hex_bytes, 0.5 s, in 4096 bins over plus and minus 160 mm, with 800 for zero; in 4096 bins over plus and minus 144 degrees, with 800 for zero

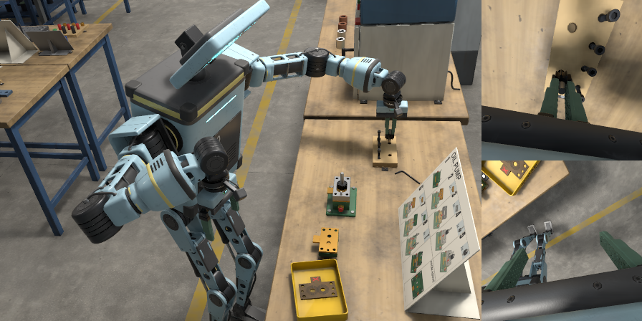R -147 875 944, 0 100 0, -52 0 -85, 110. L 455 1111 1627, 0 100 0, -98 0 21, 11. Base. Camera 1196, -7 59 81, 99 11 0

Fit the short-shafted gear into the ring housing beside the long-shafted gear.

800800800800800800000BB69C94E7800800800FF6800800800
